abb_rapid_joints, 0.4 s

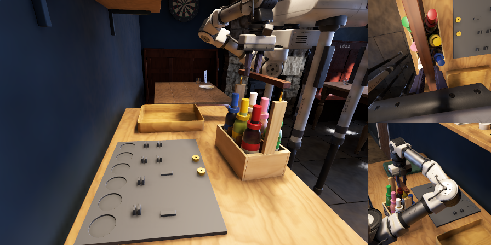R joints 20 115 -65 116 124 -100 13, 489 268 330, 1 -1 -100, 100 3 1, 23. Torso joints 690. Base. Camera 843 896 427, -16 -90 -40, -99 17 2
MoveAbsJ [19.9,115.1,-64.7,116.4,123.8,-99.5,13.4], vmax, fine, tool0;
g_MoveTo 23.1;
Set_torso [689.9];
Set_base [0.0,0.0,0.0];

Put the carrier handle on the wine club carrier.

MoveAbsJ [19.8,115.0,-64.9,116.5,123.6,-99.3,13.5], vmax, fine, tool0;
g_MoveTo 0.0;
Set_base [0.0,0.1,0.0];
